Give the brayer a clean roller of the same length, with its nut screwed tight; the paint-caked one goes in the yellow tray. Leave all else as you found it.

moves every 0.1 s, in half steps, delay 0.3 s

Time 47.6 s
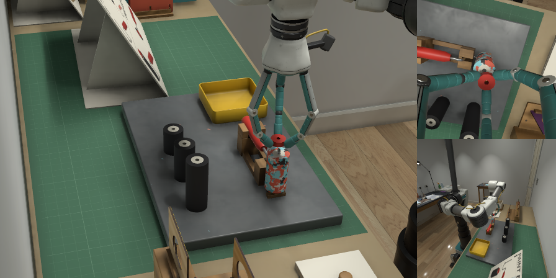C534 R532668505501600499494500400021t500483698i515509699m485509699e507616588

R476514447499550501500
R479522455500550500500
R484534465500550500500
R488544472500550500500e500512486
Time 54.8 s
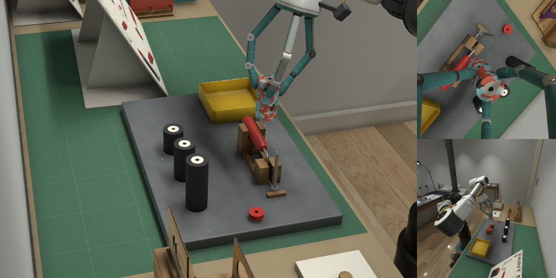C534 R527653527473593475416465459036t500474699i521511699m479512699e518609623

R464514637503510500500
R464518637501510501500
R463526635501510501500
R463534633501512501500
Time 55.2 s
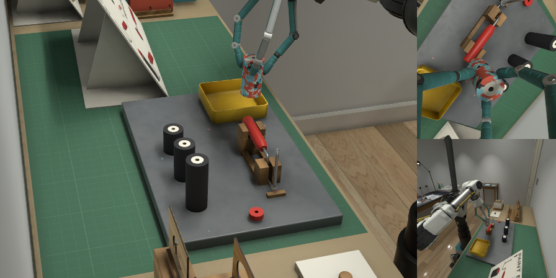C534 R522655549472593476414465462036t500474699i521511699m479512699e533615647

R468552615501512501500
R474570594503512500500
R483574561503510500500
R492564534501508501500
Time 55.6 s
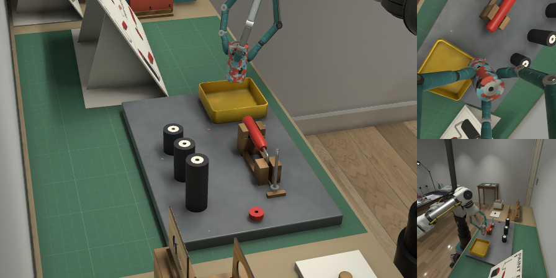C534 R515659570471593478412465467036t500474699i520511699m479512699e555621665

R498542514
Ri488495497m514494496
hold
hold
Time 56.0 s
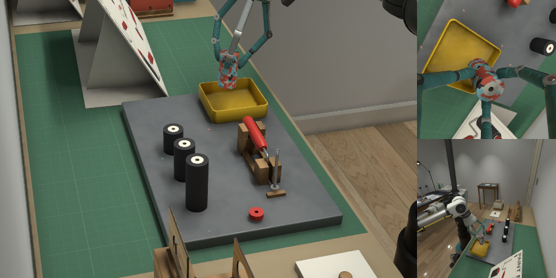C534 R512670581470593480411465471036t500474699i520511699m479512699e571623672

hold
hold
R503510497
R503526497
R503548497
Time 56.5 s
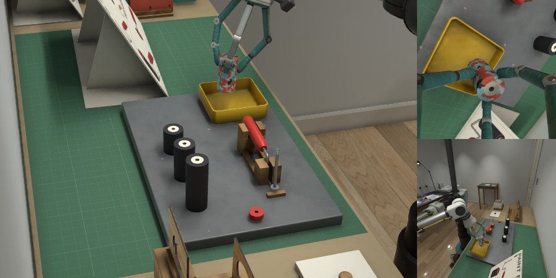C534 R512672581469593480411465472036t500474699i521512699m479512699e573623672

R504558498
R504556498
R504544498500500500500
R504526498
